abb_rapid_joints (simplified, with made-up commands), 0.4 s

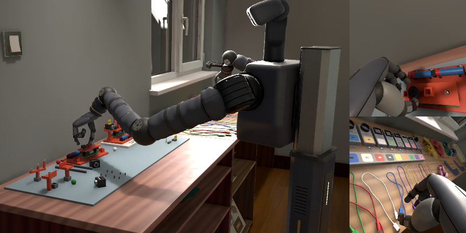R joints 64 66 -45 93 47 -92 49, 572 -498 211, -4 -8 -100, 81 -59 1, 13, tips 15 27 124, 15 66 126, 7 44 74, -10 40 66, -22 39 60. L joints 59 19 -36 62 11 -87 56, 725 279 86, 0 -1 -100, -78 -63 1, 18, tips 15 -24 124, 15 -70 125, 6 -43 74, -10 -40 65, -21 -40 59. Torso joints 609. Base. Camera -587 1343 551, 61 -77 -21, -78 -62 2
T_ROB_R: MoveAbsJ [64.2,65.9,-45.4,93.1,46.6,-91.7,48.7], v10, fine, tool0;
T_ROB_R: g_MoveTo 12.5;
T_ROB_R: Set_thumb [14.8,27.4,124.5];
T_ROB_R: Set_index [15.1,66.2,125.8];
T_ROB_R: Set_middle [6.6,43.6,73.9];
T_ROB_R: Set_ring [-10.1,40.2,65.8];
T_ROB_R: Set_little [-21.5,38.7,59.8];
T_ROB_L: MoveAbsJ [59.2,18.9,-35.8,62.3,11.1,-87.3,55.6], v10, fine, tool0;
T_ROB_L: g_MoveTo 18.1;
T_ROB_L: Set_thumb [15.4,-23.6,124.1];
T_ROB_L: Set_index [15.2,-70.1,125.3];
T_ROB_L: Set_middle [6.5,-43.1,74.1];
T_ROB_L: Set_ring [-9.8,-40.0,65.3];
T_ROB_L: Set_little [-21.3,-39.7,58.7];
Set_torso [608.9];
Set_base [0.0,0.0,0.0];

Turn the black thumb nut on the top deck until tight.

T_ROB_R: g_MoveTo 12.0;
T_ROB_R: Set_thumb [14.7,27.2,124.4];
T_ROB_R: Set_index [15.1,66.4,125.8];
T_ROB_R: Set_middle [6.5,43.5,73.8];
T_ROB_R: Set_ring [-10.2,40.3,65.8];
T_ROB_R: Set_little [-21.3,38.6,59.8];
T_ROB_L: MoveAbsJ [63.0,11.9,-36.0,50.0,2.0,-93.6,72.7], v150, fine, tool0;
T_ROB_L: g_MoveTo 17.9;
T_ROB_L: Set_thumb [15.5,-23.0,124.6];
T_ROB_L: Set_index [15.0,-69.5,125.2];
T_ROB_L: Set_middle [6.4,-43.3,74.3];
T_ROB_L: Set_ring [-9.8,-40.0,66.2];
T_ROB_L: Set_little [-21.3,-38.7,59.7];
Set_base [-0.1,0.0,0.0];
